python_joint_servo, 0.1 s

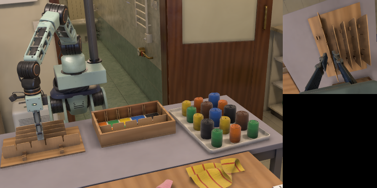R joints 14 47 -14 75 12 59 62, 587 -228 94, 0 0 -100, -100 3 0, 22. Torso joints 372. Base. Camera 1978 -191 801, -88 26 -39, 30 95 -5
arm.servo_j([0.238, 0.828, -0.248, 1.311, 0.212, 1.024, 1.078])
arm.gripper.move(0.022)
torso.move(0.372)
base.move(0.000, 0.000, 0.000)

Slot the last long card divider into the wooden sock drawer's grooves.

arm.servo_j([0.240, 0.853, -0.244, 1.320, 0.218, 0.990, 1.074])
